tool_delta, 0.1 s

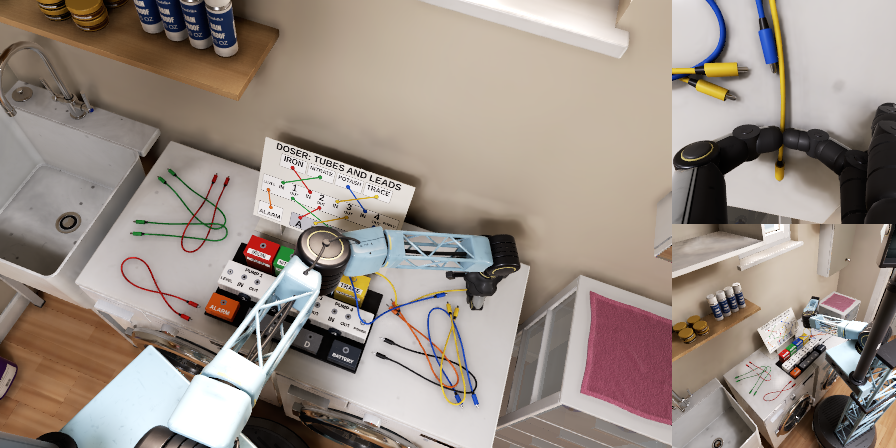R 457 1388 548, 1 100 7, -1 -7 100, 0, tips 0 -13 159, 30 107 171, 0 8 161, -30 107 170. Base. Camera 1401, 4 88 48, 100 -5 0

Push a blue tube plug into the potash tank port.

R500500500t500508495i500502498m500487492r500494504 B500500500
